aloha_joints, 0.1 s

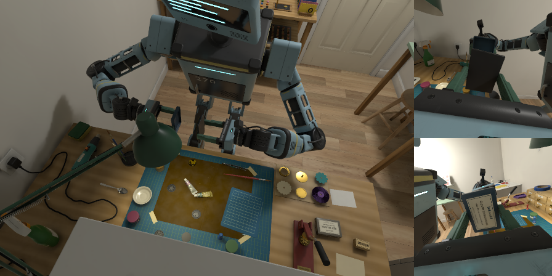R joints 70 59 -47 123 -34 39 -69, 406 -92 1074, -2 100 -1, 100 2 -1, 65. L joints 64 40 -38 125 -71 47 -45, 404 23 1059, -2 -99 -11, -100 3 -9, 65. Torso joints 409. Base. Camera 901 153 1760, -55 -13 -83, -27 96 3
[1.121, 0.702, -0.661, 2.174, -1.236, 0.813, -0.779, 0.59, 1.221, 1.030, -0.821, 2.152, -0.599, 0.689, -1.209, 0.59, 0.409, 0.000, 0.000, 0.000]

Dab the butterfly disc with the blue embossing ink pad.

[1.096, 0.652, -0.661, 2.168, -1.216, 0.746, -0.734, 0.50, 1.264, 0.982, -0.872, 2.164, -0.662, 0.634, -1.156, 0.50, 0.409, 0.000, 0.000, 0.000]
